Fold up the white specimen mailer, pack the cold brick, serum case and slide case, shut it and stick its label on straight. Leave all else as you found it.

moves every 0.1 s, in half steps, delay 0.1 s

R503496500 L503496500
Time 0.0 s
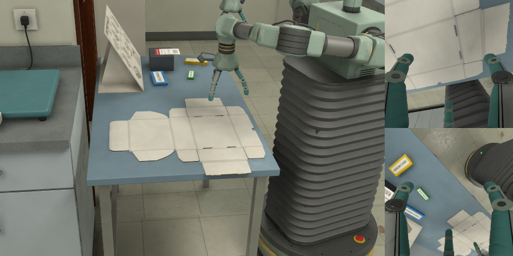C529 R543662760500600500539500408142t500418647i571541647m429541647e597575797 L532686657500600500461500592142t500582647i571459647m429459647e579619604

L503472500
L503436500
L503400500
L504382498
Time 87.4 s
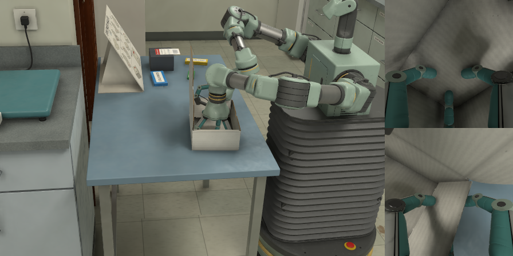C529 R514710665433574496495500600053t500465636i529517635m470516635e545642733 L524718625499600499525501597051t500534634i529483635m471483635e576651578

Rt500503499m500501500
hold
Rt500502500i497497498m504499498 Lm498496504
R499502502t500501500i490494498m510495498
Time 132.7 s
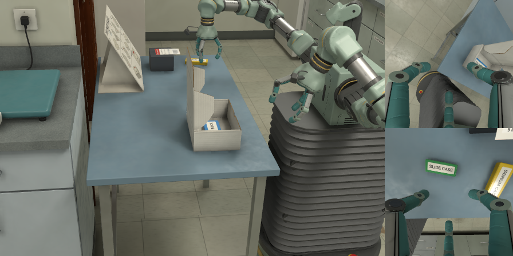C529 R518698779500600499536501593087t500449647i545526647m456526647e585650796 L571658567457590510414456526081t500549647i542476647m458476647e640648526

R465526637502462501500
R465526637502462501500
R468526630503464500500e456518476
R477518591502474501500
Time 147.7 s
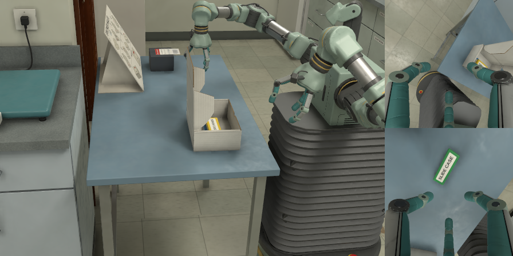C529 R511701755501600500600499495070t500457647i537521646m463522646e572653788 L571658566457590510414456526081t500549647i542476647m458476647e640648526

R479514547500502503500
hold
hold
hold
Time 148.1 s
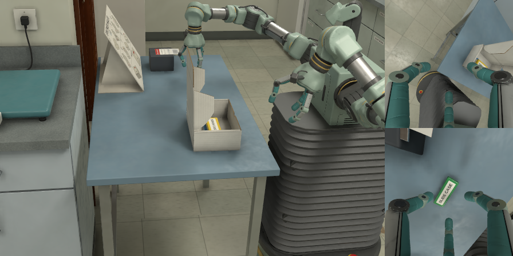C529 R506705766500600500600500493070t500457647i537521646m463522646e572655788 L571658567457590510414456526081t500549647i542476647m458476647e640648526

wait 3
R501498498
hold
hold
R499518502t500501500i498499500m502499500
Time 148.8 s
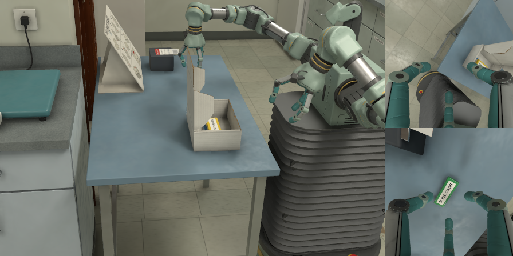C529 R506705766500600500600500493070t500457647i537521646m463522646e572655788 L571658567457590510414456526081t500549647i542476647m458476647e640648526

R495540504t500506499i493496499m507496499
R496552505t500502500i498499500m502499500
R498548503t500507499i492495499m508495499
R502538501t500500501i501500501m500500501
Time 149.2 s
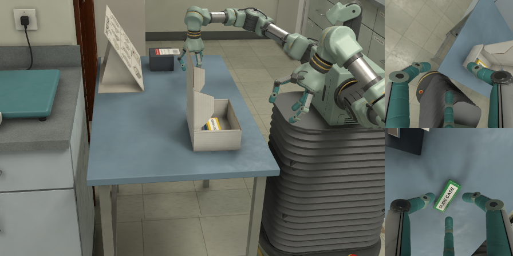C529 R505712766500600500600500493060t500462646i533519646m467519646e571659789 L571658567457590510414456526081t500549647i542476647m458476647e640648526

R503528500
R503516500
Rt500499500i501501500
hold
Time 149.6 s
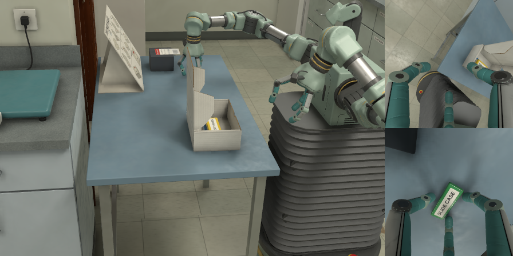C529 R505716766500600500600500493061t500461647i534519647m467519647e571660789 L571658567457590510414456526081t500549647i542476647m458476647e640648526

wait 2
Rt500505500i495497500m505497500
hold
Rt500506500i495497500m505497500
Rt500506500i495497500m505497500
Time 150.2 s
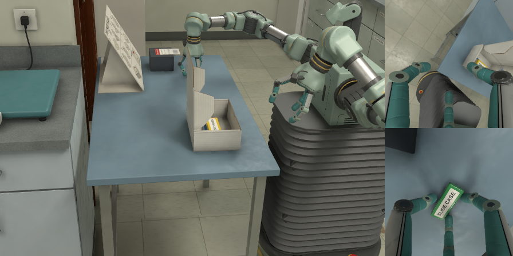C529 R505716766500600500600500493052t500465647i530517647m471517647e571661789 L571658567457590510414456526081t500549647i542476647m458476647e640648526

Rt500506500i495497500m505497500
Rt500506500i495497500m505497500
Rt500500499i495497500m501499500
Rt500500499i495497499
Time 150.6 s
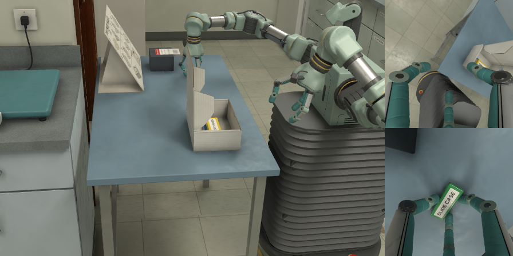C529 R505716766500600500600500493043t500470647i525515647m475515647e571661789 L571658567457590510414456526081t500549647i542476647m458476647e640648526

Ri497498499
Rt500508498i495496498m508495497
Rt500514496i490493495m514491494
Rt500517495i486490493m517489492
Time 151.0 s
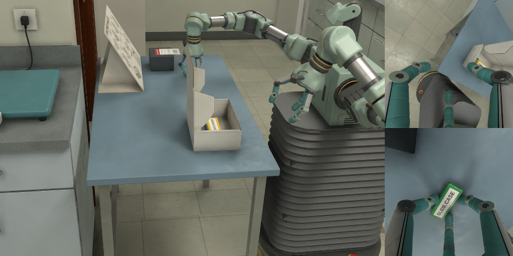C529 R505716766500600500600500493036t500470647i520514646m480514646e571661789 L571658567457590510414456526081t500549647i542476647m458476647e640648526

Rt500516494m511490494
Rt500515495i491491495m509491495
Ri495491497m504491497
Ri495491497m505491497
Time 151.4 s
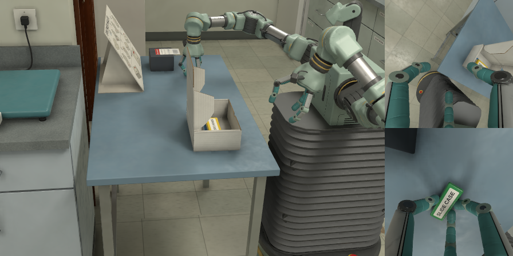C529 R505716766500600500600500493026t500470647i511513643m489513643e571661789 L571658567457590510414456526081t500549647i542476647m458476647e640648526

hold
hold
R505456494
R512418481
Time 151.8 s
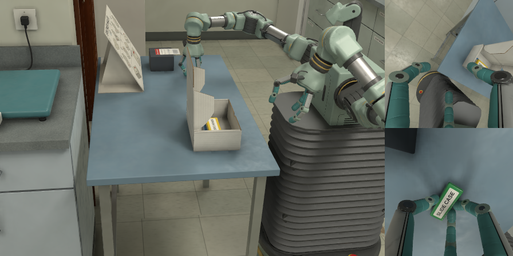C529 R505716766500600500600500493025t500470647i510512643m490512643e571661789 L571658567457590510414456526081t500549647i542476647m458476647e640648526

R524400450
R540414419500498500500
R551436395501496498500
R555452383501494498500
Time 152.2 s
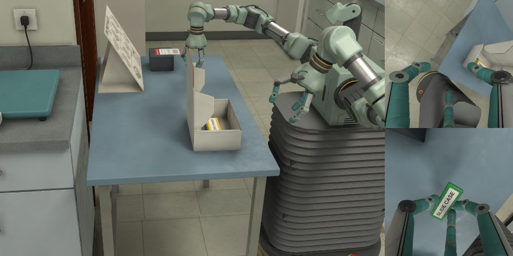C529 R509701755500600500600500494025t500470647i510512643m490512643e572653787 L571658567457590510414456526081t500549647i542476647m458476647e640648526

R557458380500494500500
R559464378500494500500
R559462378
R559464378498494499500
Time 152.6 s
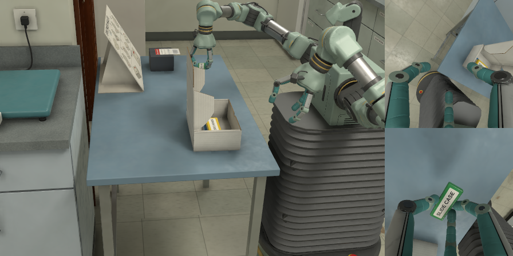C529 R518695736499600501600501497025t500470647i510512643m490512643e568649783 L571658566457590510414456526081t500549647i542476647m458476647e640648526

R557464377
R555466376498494499500
R552468374
R548474373500494500500
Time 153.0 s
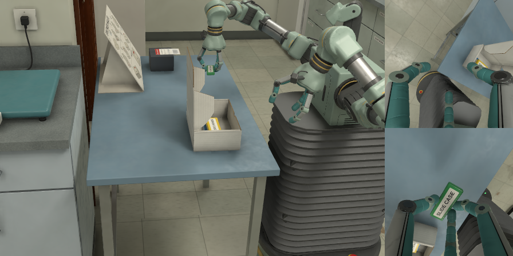C529 R526689715500600500600500500025t500470647i510512643m490512643e562645774 L571658566457590510414456526081t500549647i542476647m458476647e640648526

R540482369
R534488367498494499500
R528492365498494499500
R526496366498494499500
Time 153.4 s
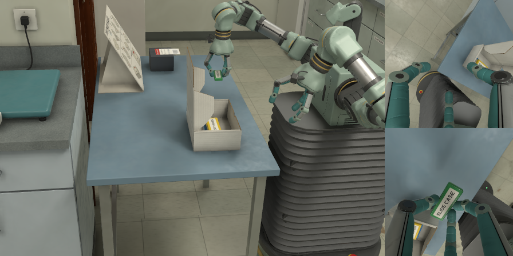C529 R532687696500600501600500502025t500470647i510512643m491512643e556643763 L571658566457590510414456526081t500549647i542476647m458476647e640648526

R524498364
R524498364499494502500
R524498364
R523498366499494502500
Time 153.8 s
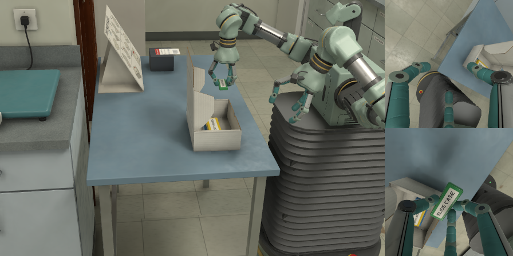C529 R535687671500600501600500506025t500470647i509512643m491512643e547641738 L571658566457590510414456526081t500549647i542476647m458476647e640648526

R523498366498494499500
R523496366498494499500
R526496366
R523496372499496502500
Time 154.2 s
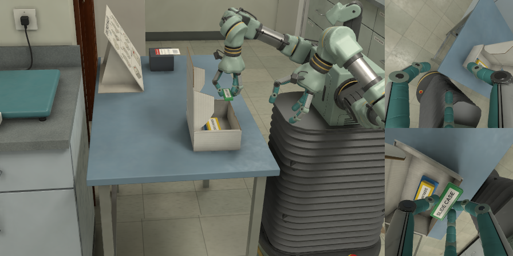C529 R538687651501600501600499509025t500470647i509512643m491512642e546640722 L571658566457590510414456526081t500549647i542476647m458476647e640648526

R518498408
hold
hold
hold
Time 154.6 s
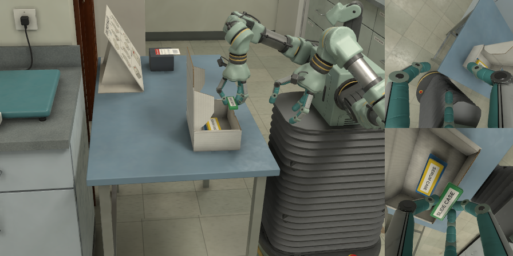C529 R540687636500600501599500510025t500470647i509512643m491512642e548639705 L571658566457590510414456526081t500549647i542476647m458476647e640648526

hold
hold
hold
hold
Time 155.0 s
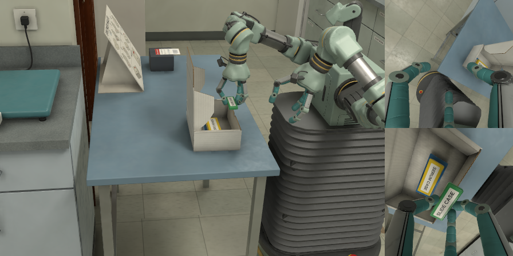C529 R540687636500600500599500510025t500470647i509512643m491512642e547639705 L571658566457590510414456526081t500549647i542476647m458476647e640648526

hold
R502496504
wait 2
R458510498e495516486
R418526492
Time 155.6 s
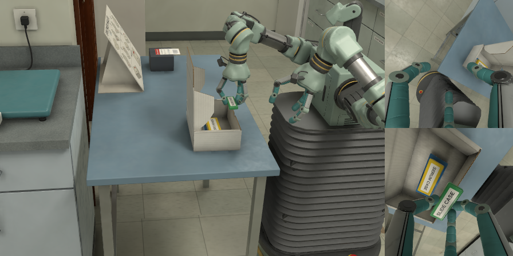C529 R540687636500600500599500510025t500470647i509512643m491512642e548639705 L571658566457590510414456526081t500549647i542476647m458476647e640648526

R408564492
R429592493
R466592499
R486572502
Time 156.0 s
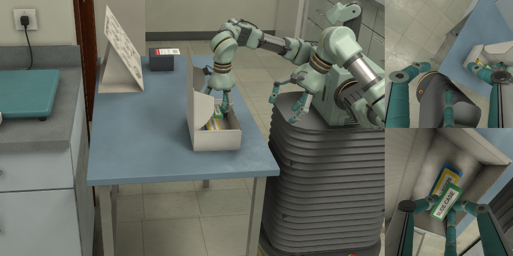C529 R526699635500600501599500510025t500470647i509512643m491512642e545648702 L571658566457590510414456526081t500549647i542476647m458476647e640648526

R498544503
R502530504
R502516501
hold
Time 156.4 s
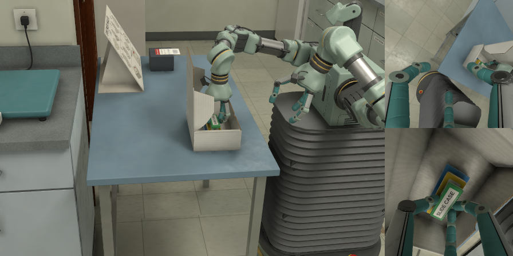C529 R526706635500600500599500510025t500470647i509512643m491512642e543652703 L571658566457590510414456526081t500549647i542476647m458476647e640648526

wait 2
R503498502
hold
Rt500508498i499496499m501496499
Rt500499500i499500500m501500500
Rt500499500i501501500m499501500
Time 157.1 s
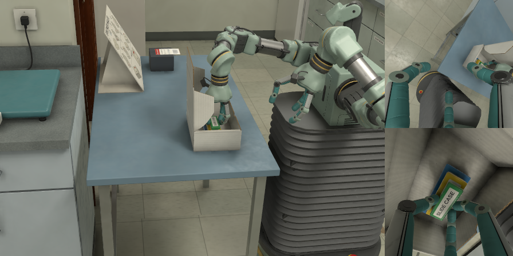C529 R526706635500600500599500510025t500469647i509512643m491513642e543653703 L571658566457590510414456526081t500549647i542476647m458476647e640648526

Rt500498499i503501500m497501500
Rt500497499i504501500m496501500
Rt500493500i514505502m486505502
Rt500493500i516505503m484505503
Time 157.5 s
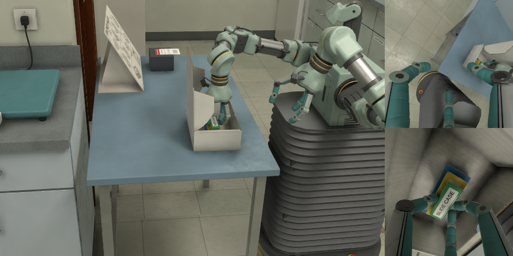C529 R526706635500600500599500510030t500466647i511514643m489514643e543653703 L571658566457590510414456526081t500549647i542476647m458476647e640648526

Rt500498500i515503503m485503503
Rt500502500i509501502m491501502
Rt500503500i505500501m495500501
Rt500502500m497500501
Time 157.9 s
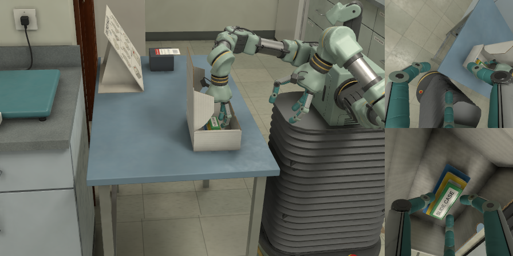C529 R526706635500600500599500510053t500462647i528518646m472518646e543653703 L571658566457590510414456526081t500549647i542476647m458476647e640648526

Ri502500500
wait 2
R502454504500498500500t500493500i507504500m493504500 L470508507500496500500t500498500i497502500m503501500
R506414505t500484500i515508500m485508500 L437518510500490497500t500493499i491505499m509505499
R532388507t500477500i521512500m479512500 L411528514501486496500t500497499i497502499m504502499
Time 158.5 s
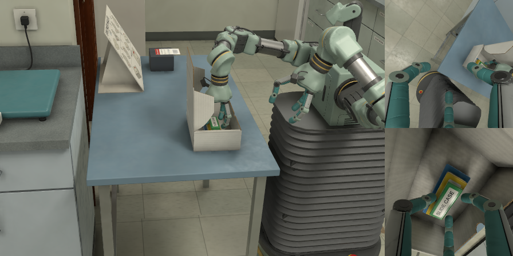C529 R526704635500600501599500511063t500460647i534519646m466520647e544649703 L569658566457590509414456525078t500547647i541477647m460477647e637647527

R558392510500498500500t500481500i518510500m482510500 L402530515501484496500t500501500i501500500m499499500
R571394512499498504500i511507500 L399532516501484496500t500502500i503498500
R567388511499498507500m495503499 L399530516500484497500
R539378508499500512500 L399532516500484497500
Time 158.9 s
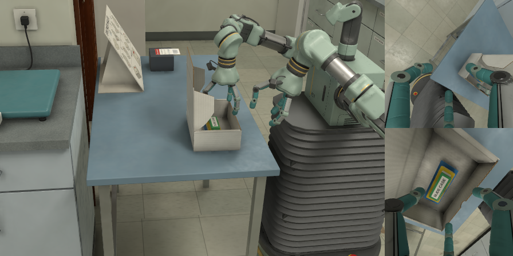C529 R534686636498600500599502512108t500438647i554531647m447530647e549637705 L553664569459591506411459517075t500546646i539478646m461477647e626643530

R513370503497500513500e547420488 L401530514501484498500
R492366501496500515500e553420480 L401532514501484498500
R483364499498500516500e559422472 L401532514502484497500
R480364500498500516500 L399532516500484497500
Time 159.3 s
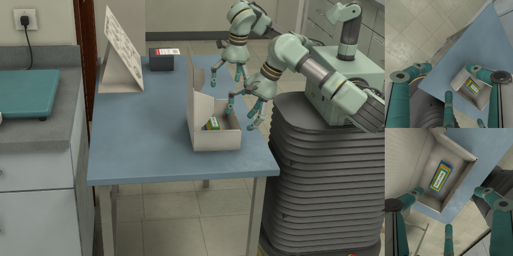C529 R536665636491600499599509512109t500438647i554532647m445531646e557623703 L537669571461592503409460509075t500546646i539477646m461477647e613641535

R478364498498500516500 L399530516500484497500
R473366499498500519500 L401530514500484497500
R462376496497500520500 L401530514500484497500
R436418494497500523500 L401530514500484497500
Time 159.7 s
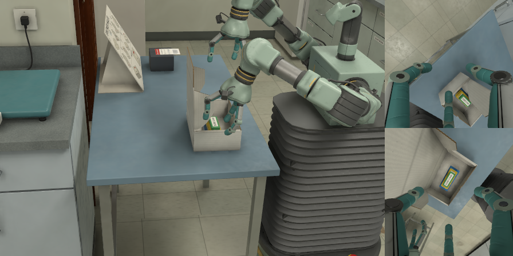C529 R531644636482598498598518512110t500438647i554532647m445531646e569612695 L520675573463593500407463500075t500546646i540477646m461477647e599641542

R412468490497500523500 L399530516500486497500
R393520491497500523500 L399532516500486497500
R393550491497500520500 L404530517502486497500
R424546494 L433520511501488498500
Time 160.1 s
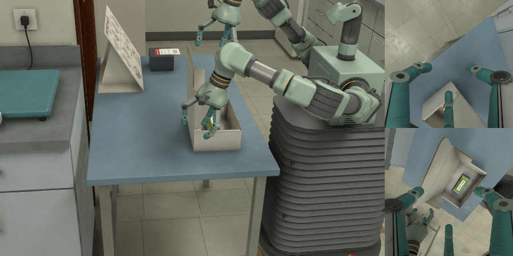C529 R517639634470595497595530511110t500438647i554532647m445531646e569616687 L503681575466594497406465493075t500546646i540477646m461477647e585642552

L465508509
hold
hold
hold
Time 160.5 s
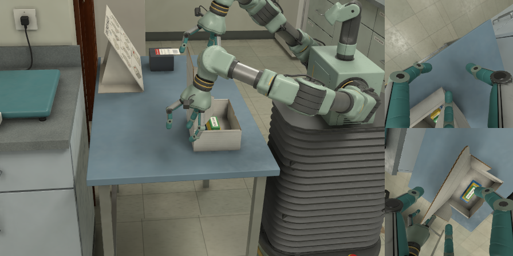C529 R509643633467594496594534511110t500438647i554532647m445531646e567618686 L497683576467594496407466488075t500546646i540477646m461477647e582642556

hold
hold
L500498503
R504500505 L500496503
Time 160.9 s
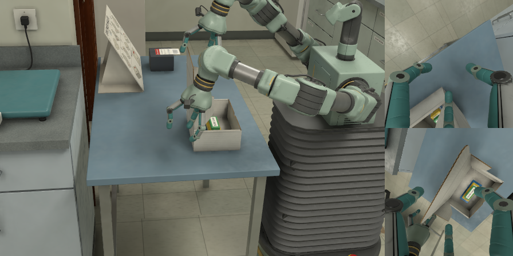C529 R509643633466594496593534511110t500438647i554532647m445531646e567618686 L497683576466594496407466488075t500546646i540477646m461477647e582643556

L500496503
R502500507
L500498503
hold
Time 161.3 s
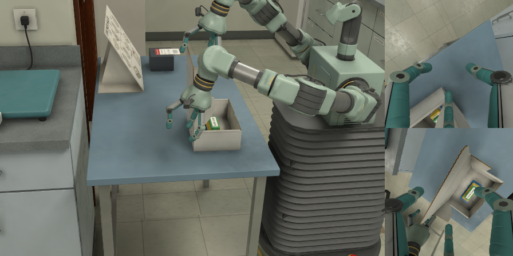C529 R509643633466594496593534511110t500438647i554532647m445531646e567618687 L496683576466594496407466488075t500546646i540477646m461477647e582643556

hold
hold
R514528505
R527556508 L502496504500502500500
R559568512
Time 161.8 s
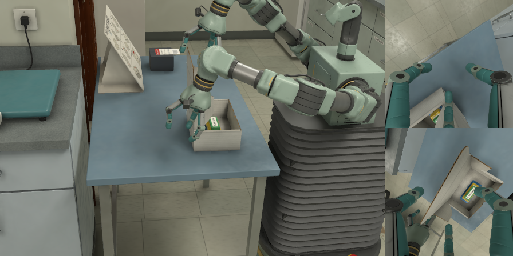C529 R509645633466594496593534511110t500438647i554532647m445531646e564619691 L496683576466594496407466488075t500546646i540477646m461477647e581643556

R595556518
R615542518500502497500e477502566
R618536518499500494500e482506549 L506496502
R610542514502500491500e481516531
